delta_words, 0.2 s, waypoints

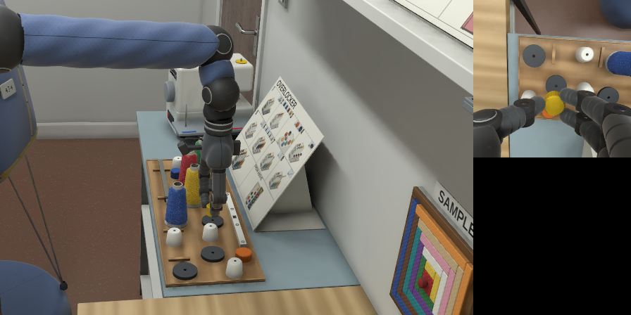R 5 750 1271, 0 100 -1, -19 1 98, 18, tips 0 -21 176, 15 19 178, -15 21 177. Base. Camera 905, 3 45 89, 100 -8 0

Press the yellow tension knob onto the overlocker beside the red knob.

R left 6 up 21 away 50 tipaway 0 close 15t500515494i500488496m500488496 B500500500
